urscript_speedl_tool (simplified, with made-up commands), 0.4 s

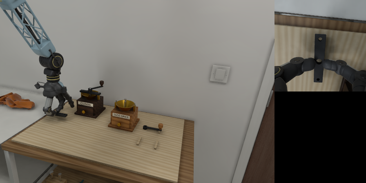R -391 502 932, 0 100 0, 22 0 97, 14, tips 0 -22 159, 30 108 170, 0 16 161, -30 107 170. Camera 550, 2 36 93, 100 -6 0

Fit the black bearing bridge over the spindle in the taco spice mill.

speedl(in_tool([-0.033, 0.006, -0.210, 0.00, 0.00, 0.00]), a=5)
rq_move(255)
set_thumb([0.000, 0.006, -0.002])
set_index([0.000, -0.012, 0.006])
set_middle([0.000, -0.005, -0.007])
set_ring([0.000, -0.012, 0.006])
